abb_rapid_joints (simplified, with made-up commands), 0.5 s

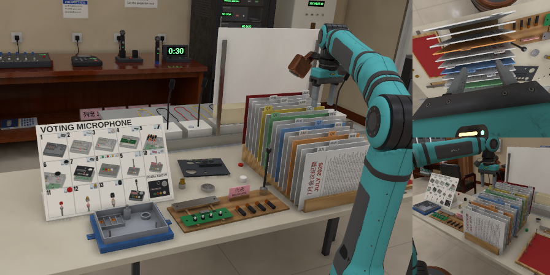R joints 4 -10 94 0 96 -27, 541 -38 356, 0 -1 -100, -38 92 -1, 64. Base. Camera -783 507 737, 92 -10 -37, -9 -99 7
MoveAbsJ [4.3,-10.2,93.5,-0.4,96.3,-27.0], v10, fine, tool0;
g_MoveTo 63.8;
Set_base [0.0,0.0,0.0];

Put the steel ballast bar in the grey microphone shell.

MoveAbsJ [-15.1,-12.3,95.5,0.2,96.6,-46.3], v400, fine, tool0;
